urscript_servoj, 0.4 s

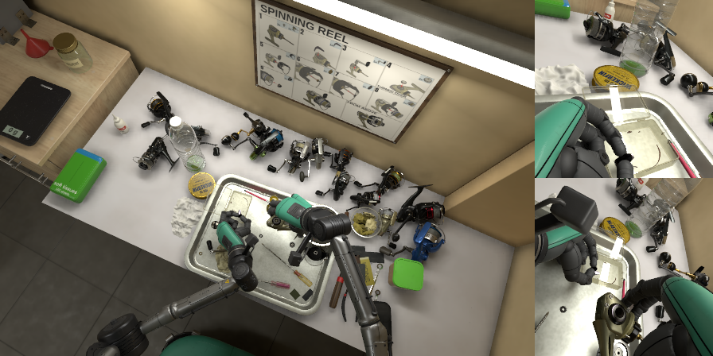R joints 91 27 -81 66 100 -60 -37, 633 -50 116, 1 -1 -100, 35 94 -1, 77, tips 17 -3 125, 23 93 125, 6 85 125, -11 43 56, -22 42 51. L joints 39 5 -47 82 -36 -89 145, 631 90 19, 79 -7 -61, -9 -100 0, 0, tips 18 -36 106, 19 -57 107, 6 -44 68, -10 -41 61, -21 -40 55. Torso joints 199. Base. Camera 399 -78 1039, 34 12 -93, 35 -94 0
servoj([1.5826, 0.4799, -1.4094, 1.1569, 1.7528, -1.0407, -0.6465]) # right
rq_move(50) # right
set_thumb([0.017, -0.003, 0.125]) # right
set_index([0.023, 0.093, 0.125]) # right
set_middle([0.006, 0.085, 0.125]) # right
set_ring([-0.011, 0.043, 0.056]) # right
set_little([-0.022, 0.042, 0.051]) # right
servoj([0.6826, 0.0943, -0.8174, 1.4313, -0.6240, -1.5496, 2.5290]) # left
rq_move(255) # left
set_thumb([0.018, -0.036, 0.106]) # left
set_index([0.019, -0.057, 0.107]) # left
set_middle([0.006, -0.044, 0.068]) # left
set_ring([-0.010, -0.041, 0.061]) # left
set_little([-0.021, -0.040, 0.055]) # left
set_torso([0.199])
set_base([0.000, 0.000, 0.0000])

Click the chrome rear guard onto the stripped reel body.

servoj([1.5830, 0.4811, -1.4090, 1.1590, 1.7530, -1.0406, -0.6455]) # right
rq_move(89) # right
set_thumb([0.018, 0.032, 0.124]) # right
set_index([0.021, 0.071, 0.125]) # right
set_middle([0.007, 0.073, 0.124]) # right
servoj([0.6879, 0.0977, -0.8070, 1.4683, -0.6190, -1.5738, 2.4979]) # left
rq_move(254) # left
set_thumb([0.018, -0.038, 0.106]) # left
set_index([0.018, -0.057, 0.106]) # left
set_ring([-0.010, -0.041, 0.060]) # left
